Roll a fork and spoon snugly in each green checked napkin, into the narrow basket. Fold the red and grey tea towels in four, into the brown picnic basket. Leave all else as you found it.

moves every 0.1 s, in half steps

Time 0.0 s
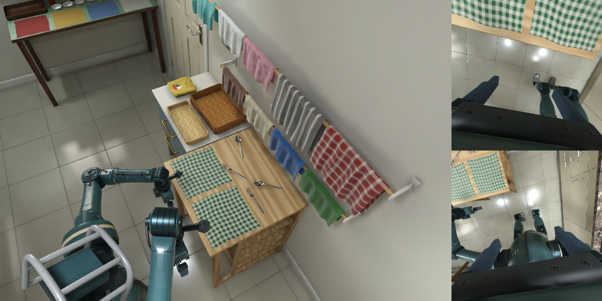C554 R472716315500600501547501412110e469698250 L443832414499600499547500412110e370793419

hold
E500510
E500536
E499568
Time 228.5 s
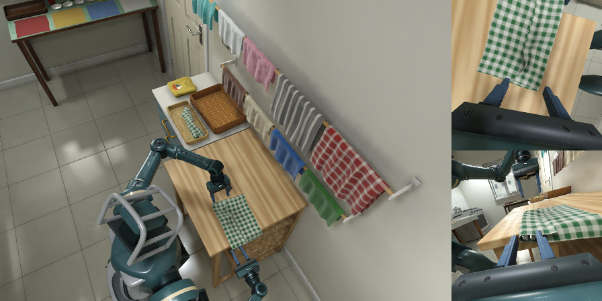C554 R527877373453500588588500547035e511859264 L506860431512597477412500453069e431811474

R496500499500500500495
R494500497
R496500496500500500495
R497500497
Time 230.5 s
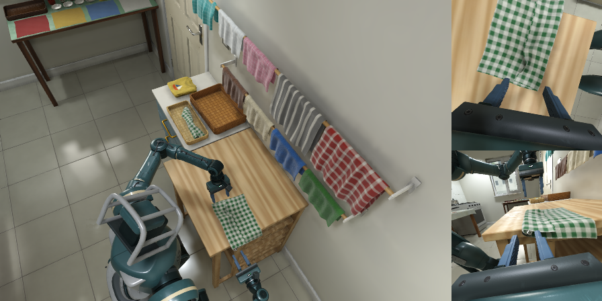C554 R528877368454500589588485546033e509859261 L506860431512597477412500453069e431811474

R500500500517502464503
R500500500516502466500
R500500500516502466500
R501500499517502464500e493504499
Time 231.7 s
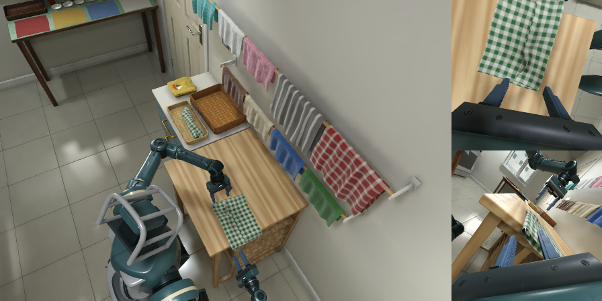C554 R528877367458501591548415523043e502864262 L506860431512597477412500453069e431811474

R500498500516502466503
R500500500517502467500e474524516
R500500500516502468500e468530522
R499502504511500480500
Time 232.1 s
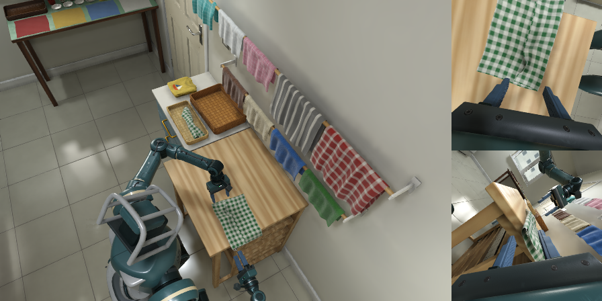C554 R528877367459500591528405513046e496869265 L506860431512597477412500453069e431811474

R496500510
R495500514
R491498519
R488498522
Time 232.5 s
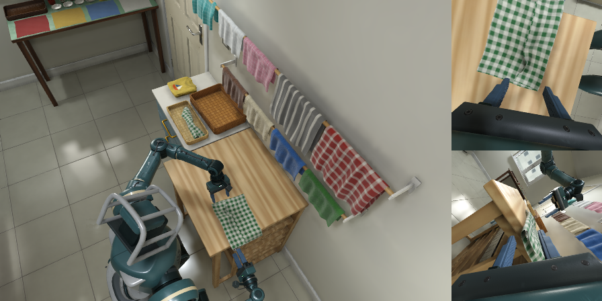C554 R527877371459500591525404511046e496870267 L506860431512597477412500453069e431811474

R488500524
R489500523
R491500521
R493500516
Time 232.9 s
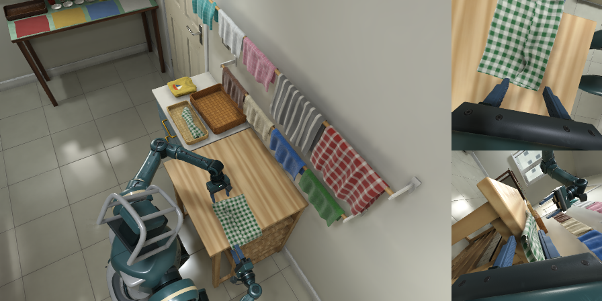C554 R524877375459500591525404511046e495872270 L506860431512597477412500453069e431811474

R496500510
R497500506
R499500501
hold
hold
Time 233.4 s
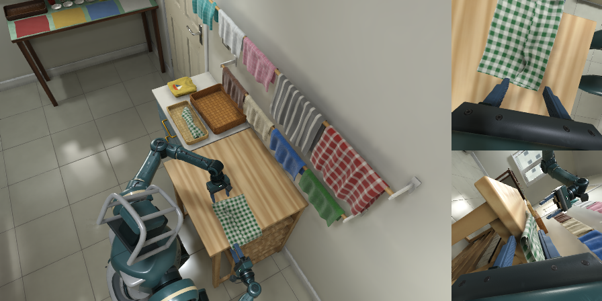C554 R524877376459500591525404511046e495872271 L506860431512597477412500453069e431811474

R499500501499500499493
R499500504
R499498504500500500493
R499500504500500500493
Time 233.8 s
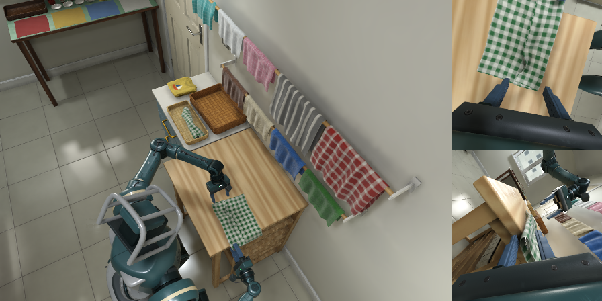C554 R524876377459500591525404511032e495872271 L506860431512597477412500453069e431811474

R499500501500500500494
hold
R500500500500500500494
hold
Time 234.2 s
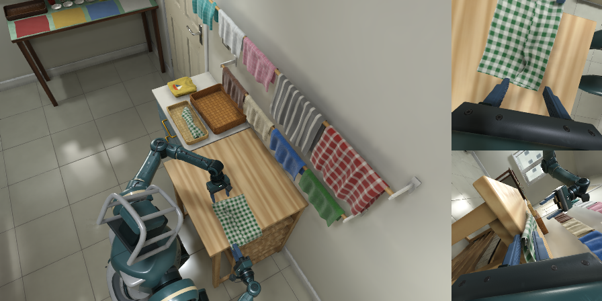C554 R523876377459500591525404511024e495872271 L506860431512597477412500453069e431811474

R500500500500500500494
hold
R500500500500500500494
hold
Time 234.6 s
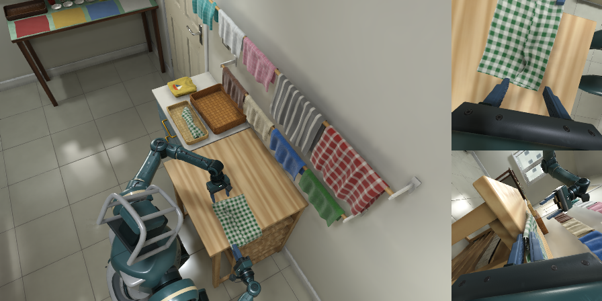C554 R523876377459500591525404511012e495872271 L506860431512597477412500453069e431811474

R500500500500500500496
hold
hold
hold
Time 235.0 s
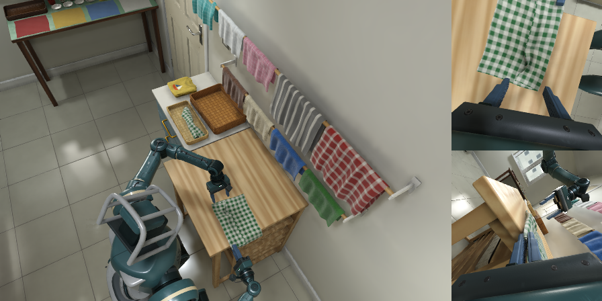C554 R524876377459500591525404511007e495872271 L506860431512597477412500453069e431811474

R500500500500500500497
hold
hold
hold
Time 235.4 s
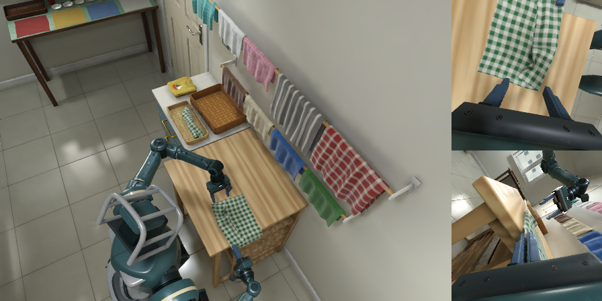C554 R524876377459500591525404511004e495872271 L506860431512597477412500453069e431811474

hold
R500500500500500500497
R500500500500500500504
hold
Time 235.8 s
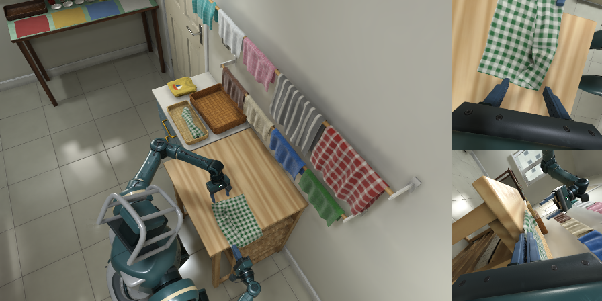C554 R524876377459500591525404511004e495872271 L506860431512597477412500453069e431811474

hold
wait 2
R501500501492500514500
R501498501487500529500
R501496501484500534500
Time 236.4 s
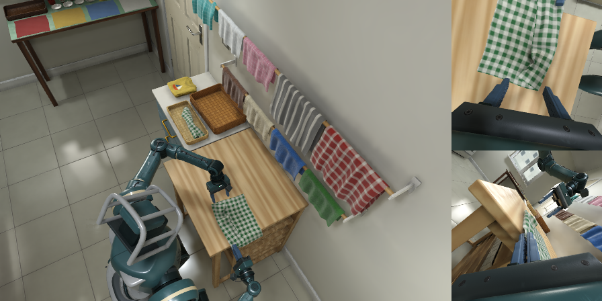C554 R524876377459500591534407515004e496872271 L506860431512597477412500453069e431811474

R503496500485500533500
R503494500485500533500e514490491
R504496501485500533500
R503496503484500534500
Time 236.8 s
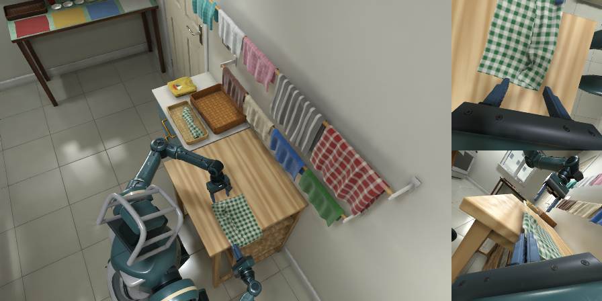C554 R524875377459500591556421525004e498870269 L506860431512597477412500453069e431811474

R504496501484500534500
R503496500485500533500
R504496501485500533500
R503496503485502533500e514490494
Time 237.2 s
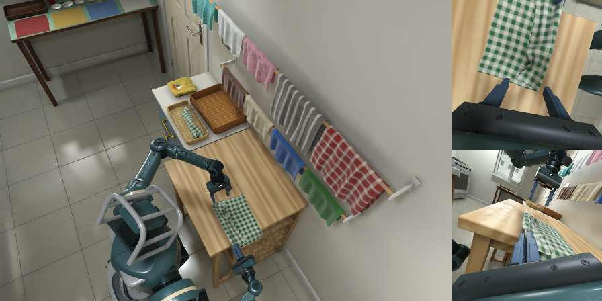C554 R525874378459500591573441533004e501869269 L506860431512597477412500453069e431811474

R504496501485502533500
R503498500487500534500
R504496501487500534500
R506496503485500533500
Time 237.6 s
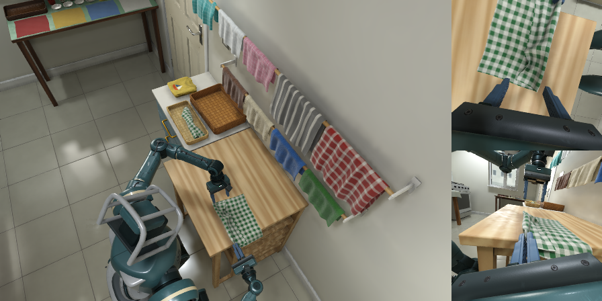C554 R526874378459500591585464538004e503867268 L506860431512597477412500453069e431811474

R506496503484500534500
R504498501484500534500
R503498503485500533500e514488497
R503496503485500533500
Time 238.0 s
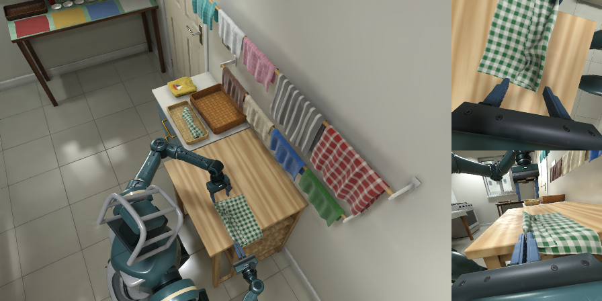C554 R527873378459500591591491540004e505865267 L506860431512597477412500453069e431811474

R506498503485500533500
R506498503485500533500
R504498501485500533500
R504498501485500533500
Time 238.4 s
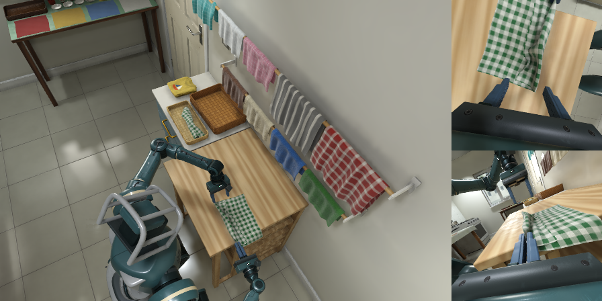C554 R528872379459500591590518540004e508863267 L506860431512597477412500453069e431811474

R504496501487500532500
R504498501492500520500
hold
R500500500
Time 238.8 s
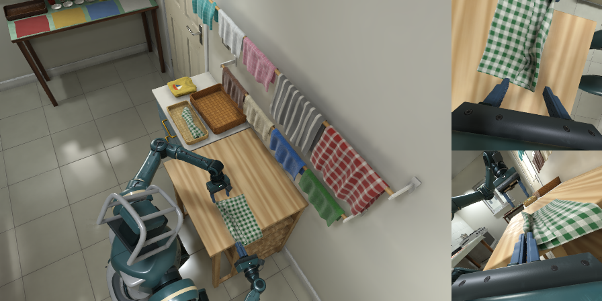C554 R528872379459500591586534538004e509862267 L506860431512597477412500453069e431811474

hold
hold
hold
hold
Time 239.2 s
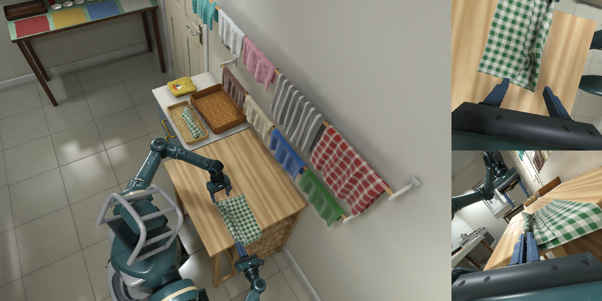C554 R528872379459500591586534538004e509863267 L506860431512597477412500453069e431811474

hold
hold
R501500501495500514500e508492497
R504498501488500527500
R506498503484500532500
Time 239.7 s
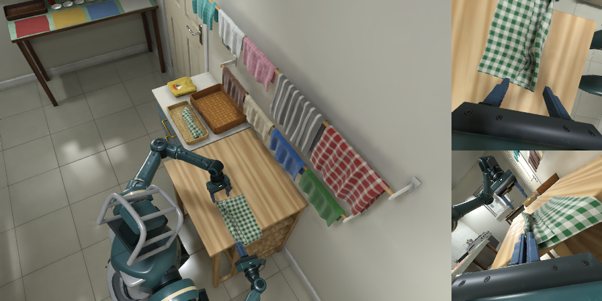C554 R529872379459500591581546536004e510861267 L506860431512597477412500453069e431811474

R506498503485500533500
R504498501487500532500
R504498501487500532500
R504498501485500533500
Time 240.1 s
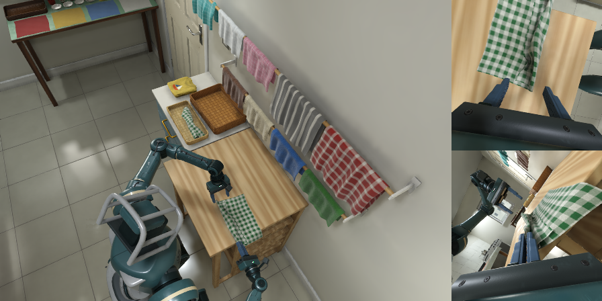C554 R530871380459500591567568530004e512860267 L506860431512597477412500453069e431811474

R504500501485500533500
R506498503487502532500
R506498503487502532500e502500504
R503500503485500533500
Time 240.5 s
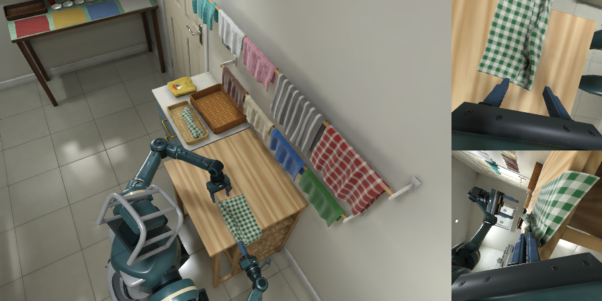C554 R531871380460500592551583523004e513859267 L506860431512597477412500453069e431811474

R503500503485500533500
R506498503487500532500
R506498503487500532500e503500503
R504498501487500532500e499506504
